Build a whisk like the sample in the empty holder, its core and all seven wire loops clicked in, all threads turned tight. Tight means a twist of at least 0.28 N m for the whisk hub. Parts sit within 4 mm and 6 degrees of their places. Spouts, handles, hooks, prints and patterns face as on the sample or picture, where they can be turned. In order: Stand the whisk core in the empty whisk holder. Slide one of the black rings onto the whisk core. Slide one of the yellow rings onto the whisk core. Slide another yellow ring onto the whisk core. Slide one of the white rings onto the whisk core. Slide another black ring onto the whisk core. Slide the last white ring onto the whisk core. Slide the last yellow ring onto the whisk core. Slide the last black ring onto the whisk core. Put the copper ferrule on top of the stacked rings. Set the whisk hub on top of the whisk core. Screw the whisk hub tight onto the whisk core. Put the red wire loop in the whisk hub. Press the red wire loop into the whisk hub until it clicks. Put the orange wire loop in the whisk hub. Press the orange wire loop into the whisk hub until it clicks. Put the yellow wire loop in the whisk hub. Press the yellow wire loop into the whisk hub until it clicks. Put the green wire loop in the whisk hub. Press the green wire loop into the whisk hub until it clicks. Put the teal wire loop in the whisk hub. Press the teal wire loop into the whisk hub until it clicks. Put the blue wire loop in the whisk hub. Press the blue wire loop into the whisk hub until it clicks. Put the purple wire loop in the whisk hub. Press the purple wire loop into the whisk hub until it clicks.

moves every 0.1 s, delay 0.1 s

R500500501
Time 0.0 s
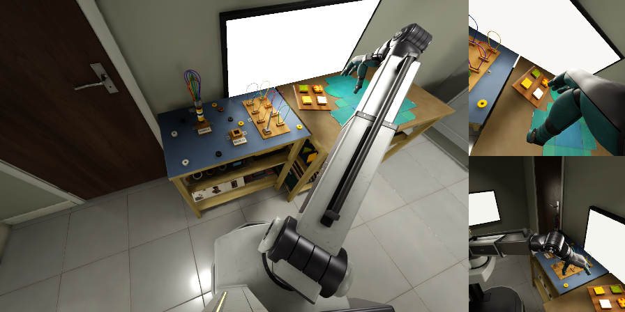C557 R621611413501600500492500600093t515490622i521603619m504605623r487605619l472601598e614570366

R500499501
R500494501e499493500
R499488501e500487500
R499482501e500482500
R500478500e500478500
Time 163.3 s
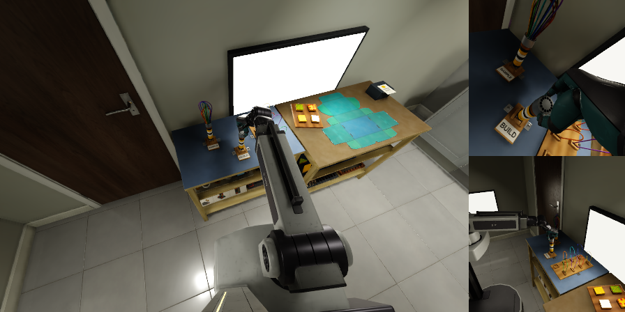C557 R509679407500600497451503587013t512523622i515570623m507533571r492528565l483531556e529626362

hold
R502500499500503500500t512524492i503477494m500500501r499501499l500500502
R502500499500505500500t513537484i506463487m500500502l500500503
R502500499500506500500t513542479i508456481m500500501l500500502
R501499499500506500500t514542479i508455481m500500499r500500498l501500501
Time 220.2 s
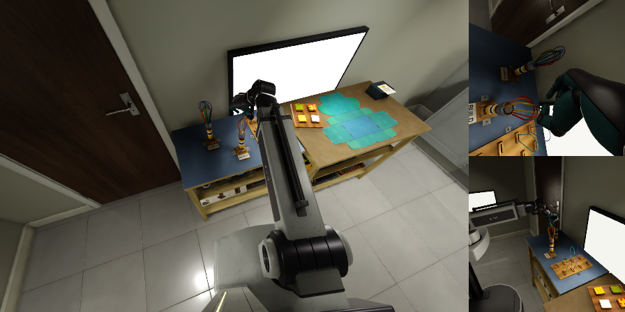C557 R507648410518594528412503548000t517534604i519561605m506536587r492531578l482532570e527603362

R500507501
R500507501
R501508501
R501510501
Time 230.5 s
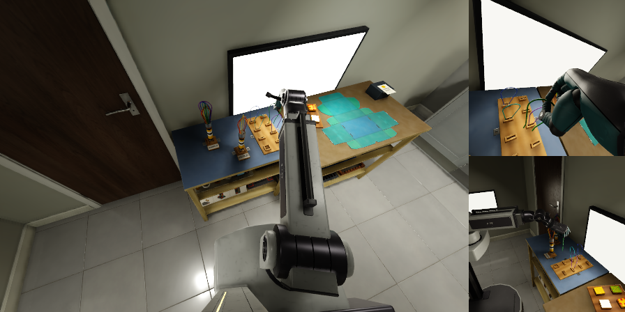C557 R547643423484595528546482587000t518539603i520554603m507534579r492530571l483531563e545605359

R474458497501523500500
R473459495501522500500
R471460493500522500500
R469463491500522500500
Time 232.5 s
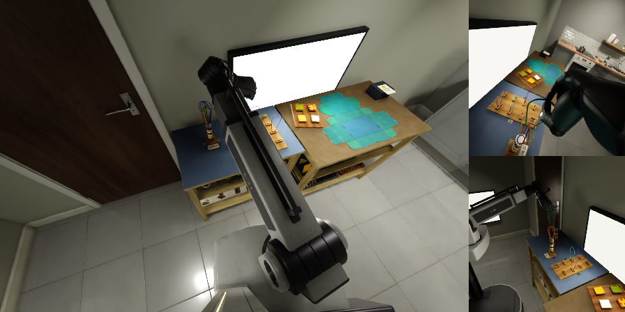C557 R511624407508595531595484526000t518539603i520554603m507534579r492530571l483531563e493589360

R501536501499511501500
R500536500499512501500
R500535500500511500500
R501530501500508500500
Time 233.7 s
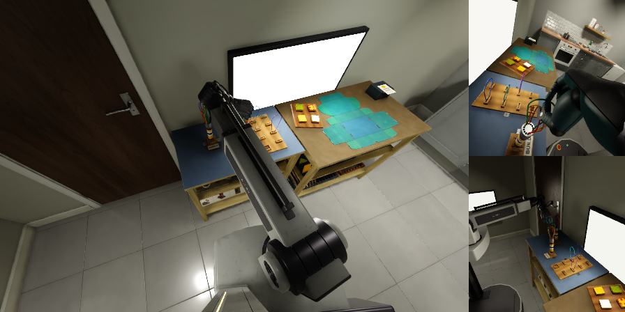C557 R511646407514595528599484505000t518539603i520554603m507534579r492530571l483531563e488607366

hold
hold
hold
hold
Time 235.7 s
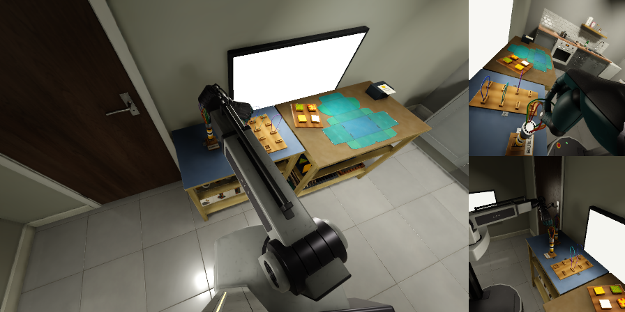C557 R511650407515595528599483502000t518539603i520554603m507534579r492530571l483531563e488610368

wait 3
R502500501t499501500r500500499
Rt500501500i500499500r500500499
Rt500499500i500501500r499500500
Rr499500500
Rt500498500i500501500r500500499
Ri499501500r500500499
Rt500495501i499504501
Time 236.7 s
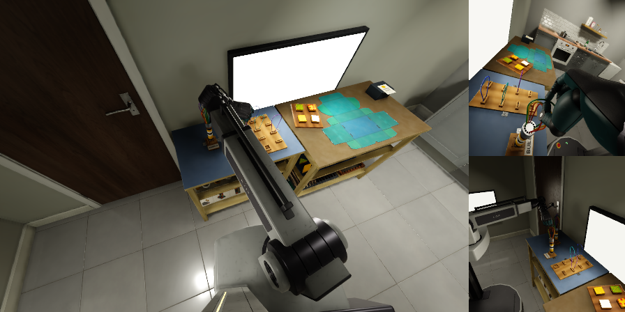C557 R511650407515595528599483502000t518537603i519555603m507534579r491530572l483531563e488610368

Rt500494501i499506502m500501503r500501502l500500502
Rt500494501i499505501m500501505r500501503
Rt500498501m500501505r500501503l500501504
R501498501t500501500i500501500m500501504r500501503l500501504
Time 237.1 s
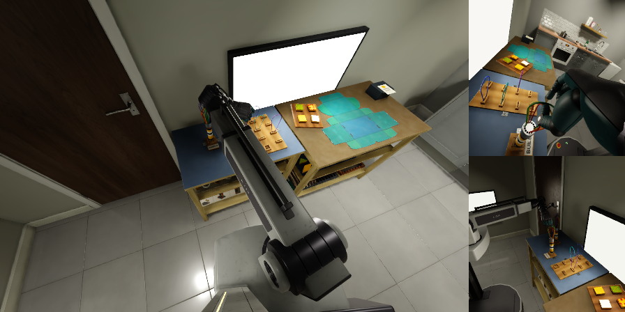C557 R511650407515595528599483502001t518531604i518561604m507535583r491530574l482531565e488610368

R501494501t500503500m500501503r500501503
R501491500l500501502
R502492501t500501500r500500501l500501502
R504494501
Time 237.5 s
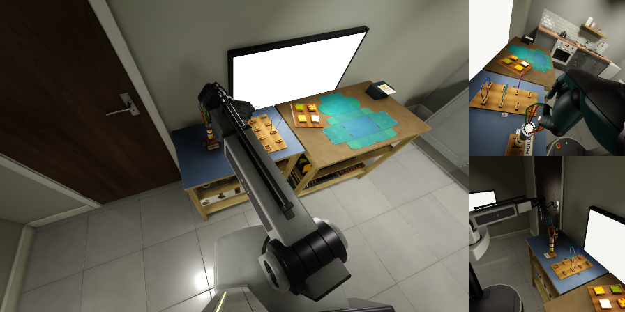C557 R511647407515595528599483502000t518534604i519561604m507536586r491531578l482532569e488608368

R509496502
R511500502l500500501
R508503501
R505505501l500500501
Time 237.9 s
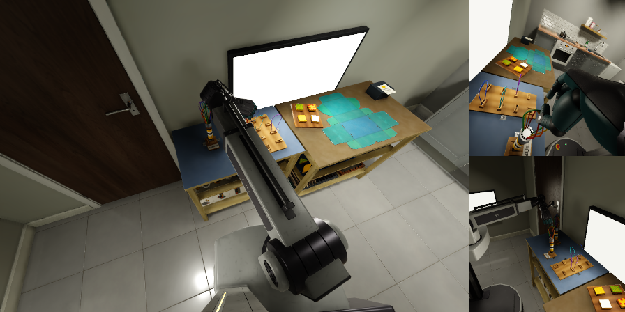C557 R514646407515595528599484502000t518534604i519561604m507536586r491531578l482533570e491607368

R503506501
R501507501
R501509501
R501511501
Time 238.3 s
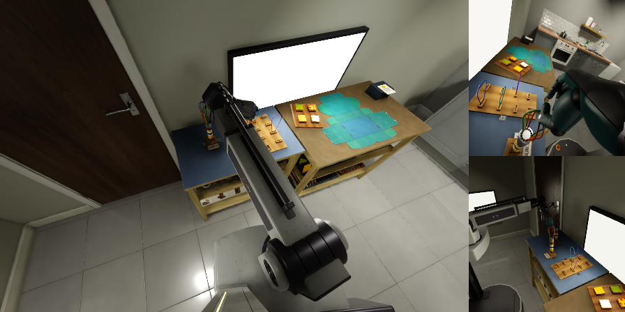C557 R515648407515595528599484502000t519537601i519561604m507536586r491531578l482532570e491609368

R501512501t498495504
R501512502t498492506
R500511502t497489509
R501510502t496487511
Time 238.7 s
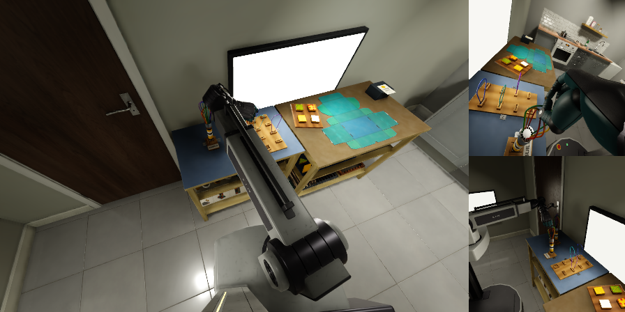C556 R514650408515595528599484502000t520542596i519561604m507536586r491531578l482532570e491610368

Rt496485512
Rt495483512
R501509502t494478512i499504501
R501507502t493473511i499507501
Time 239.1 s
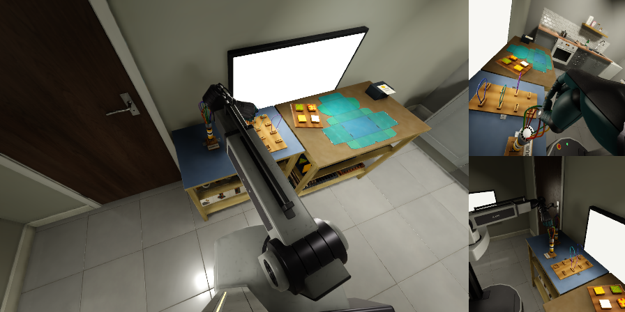C557 R518650405515595528599484502000t520539599i519562604m507536586r491531578l482532570e495611365

R501505503t492469510i499508501
R501504503t492472507
R499504502t492474503
R497503502t493476501
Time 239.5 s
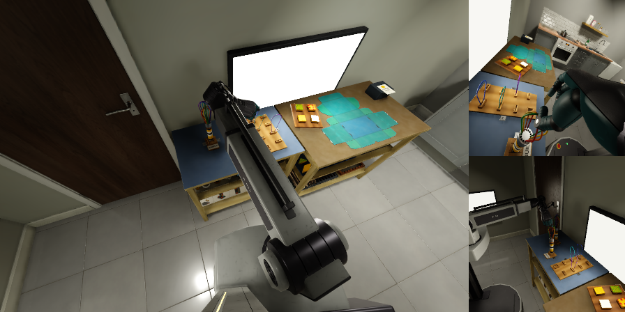C556 R515647408514595528599485501012t518526607i517570605m507536586r491531578l482532570e492607369

R496499503499498498500
R495493507499495499500t496481499
R494489513498489500500t498484498
R494492522497481500500t502500497
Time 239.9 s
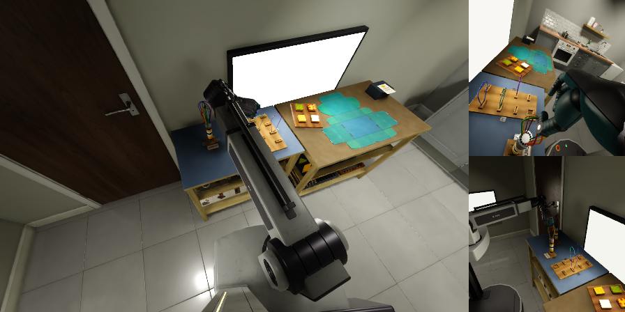C557 R514644409512595527599485507028t512510609i517570606m507536586r491531578l482532570e491604368

R498498530496476501500t505515496
R500504532496474501500t504515496
R502508532496473501500
R504511531496473501500
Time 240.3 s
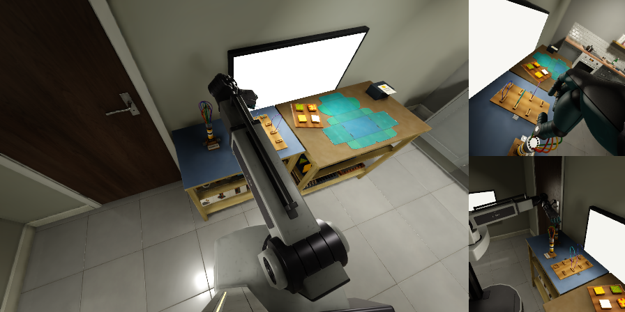C557 R513645423501597522587488547015t517523605i517570606m507536586r491531578l482532570e499604373

R507513530496473501500
R511517528496472500500
R514520525496472499500
R518522522496473499500
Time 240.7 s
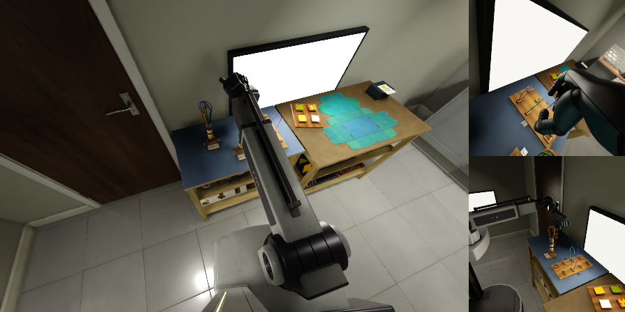C557 R516651434495599515565492576014t517524604i517570606m507536586r491531578l482532570e512608380

R521523520497473498500
R523525518497473498500
R524526515497473498500
R525528513497473497500
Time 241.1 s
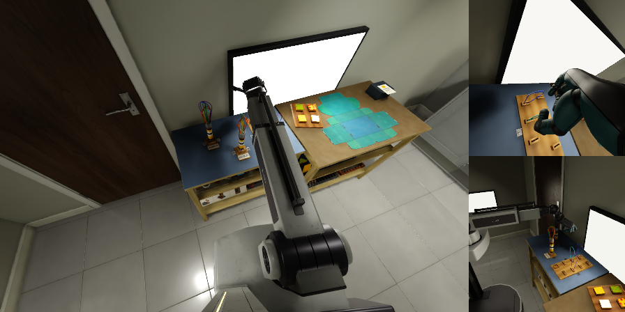C557 R525663442494600505524496597014t517524604i517570606m507536586r491531578l482532570e528615387

R525529512498474497500
R525531511498475497500
R522529509499479497500
R515525506499486498500
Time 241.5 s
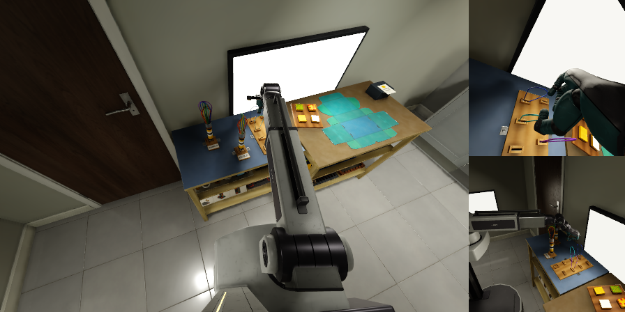C557 R535675446498600500490499600014t517524604i517570606m507536586r491531578l482532570e544625395

R508519503500492499500
R504509501500497499500
R501502500
hold
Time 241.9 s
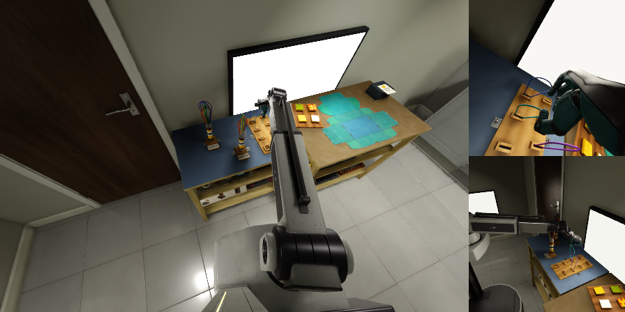C557 R538681447500600500480500598014t517524604i517570606m507536586r491531578l482532570e547629396

hold
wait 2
R500501500
hold
hold
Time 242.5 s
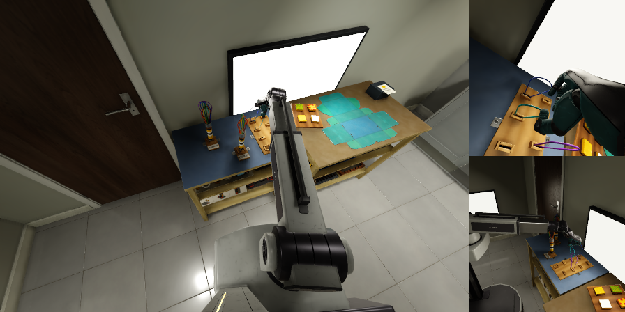C557 R537681447500600500480500598014t517524604i517570606m507536586r491531578l482532570e546629396

R500505497t500499500i500499500
R500510493t501502500i501495500
R500512495t501503500
R501511499t500504500i500495499
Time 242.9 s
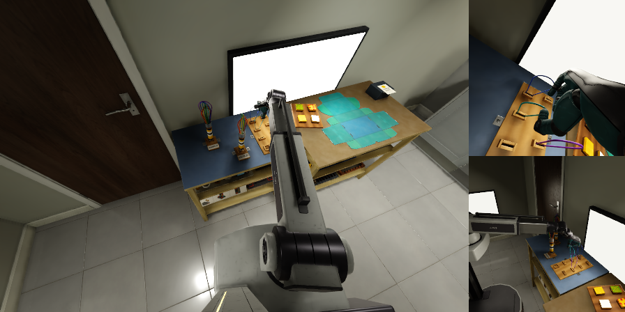C557 R537684445500600500480500598011t517525604i518567606m507536586r491531578l482532570e546632394

R501509500t500504500i500495499
R501507500t500503500i500495499
R500504502t500503500i501495499
R499501504t500503500i501495499
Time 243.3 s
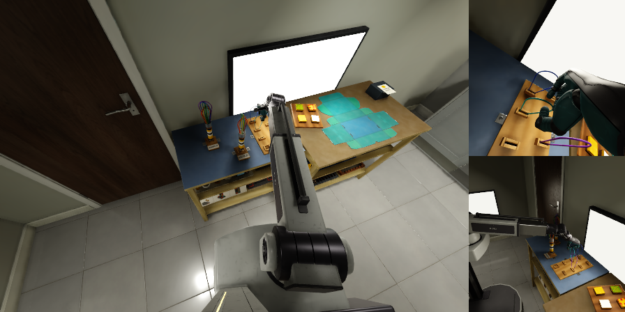C557 R538688445500600500480500598004t517530604i518561605m507536586r491531578l482532570e546635394

R499500504t500504500i501495499
R499500503t500504500i500495499
R500500502t500504500i500495499
Rt500504499
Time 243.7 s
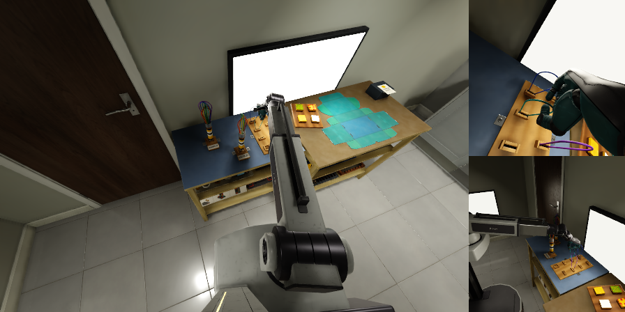C557 R537688447500600500480500598000t517535605i519554603m507536586r491531578l482532570e546635396

Rt500504499i500498499
Rt500504499
Rt501501499i501497498m500500499r500500499l501500500
Rm500499497r500499496l501499497
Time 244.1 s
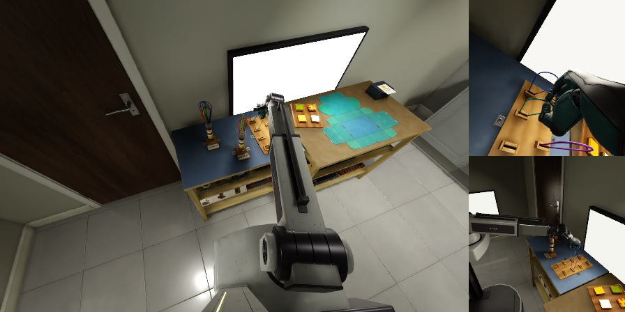C557 R537688447500600500480500598000t517538604i520553603m507536586r491531578l482532570e546635396

Rt501501499i501496498m500498496l501499496
Rt500502499m500498496r500499496
R500499501m500499496r500499496l501500497
R500493501
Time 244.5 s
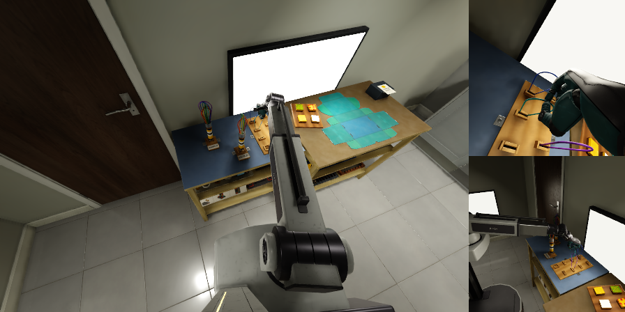C557 R537688447500600500480500598000t518538604i520552602m507534582r492530574l482531566e546635396

R501487500m500500497r500499496
R501483500
R500480500
R498471497500503500500
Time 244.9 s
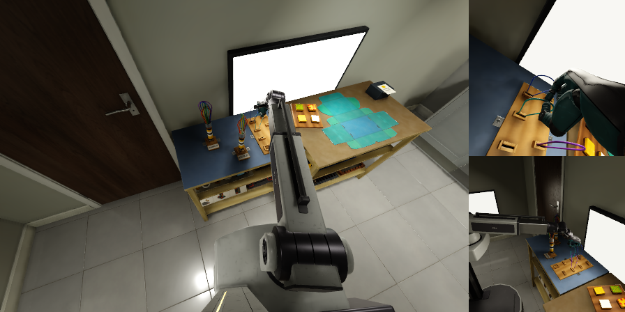C557 R537680447500600500480500598000t518538604i520552602m507534578r492529571l483531564e546629395

R496463493500507500500
R493455490500510500500
R491449488500512500500
R490447486500514500500
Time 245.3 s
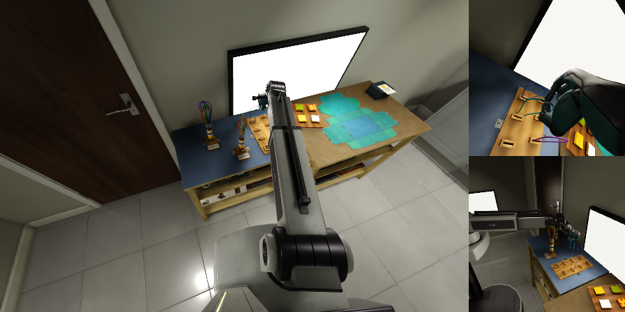C557 R534661442500600500494500600000t518538604i520552602m507534578r492529571l483531564e540612390

R491448485499515500500
R490449485499515500500
R489449485500516500500
R488450484500516500500
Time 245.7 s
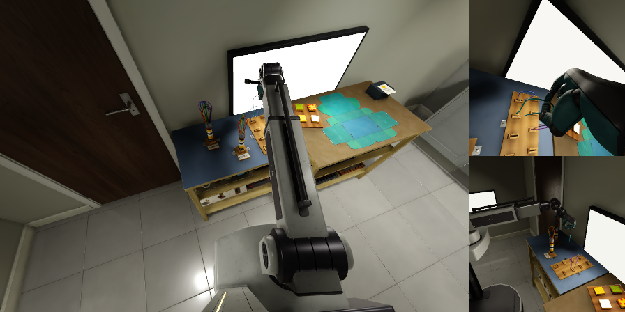C557 R530641436500600500515500599000t518538604i520552602m507534578r492529571l483531563e531593383

R488451482499517500500
R487453480499518500500
R484456478499519500500
R481463474499520500500
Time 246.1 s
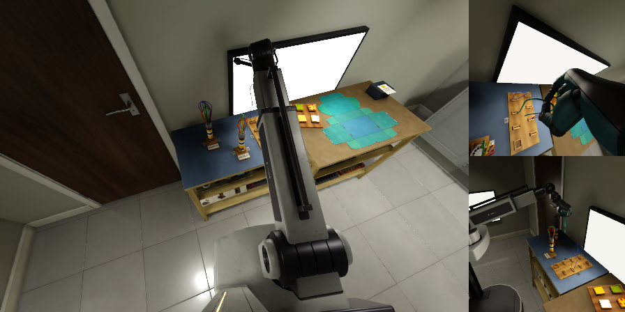C557 R524619427500600501541499591000t518538604i520552602m507534578r492529571l483531563e520576376

R479472470499521500500
R478484466499521500500
R478495466498519500500
R482504474498514500500
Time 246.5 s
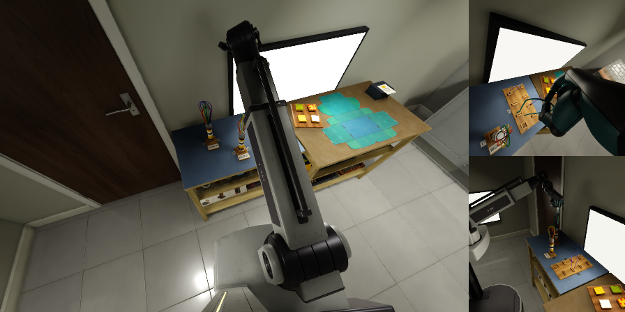C557 R515609413499600501567499574000t518538604i520552602m507534578r492529571l483531563e505569367

R489509484499509500500
R495508493499505500500
hold
hold
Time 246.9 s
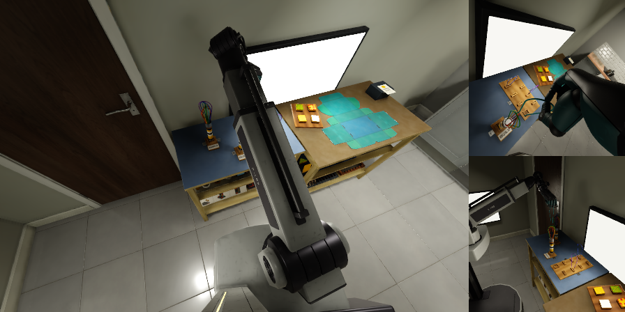C557 R511611406500600501576500565000t518538604i520552602m507534578r492529571l483531563e501571364

R501500502499499500500
hold
hold
hold
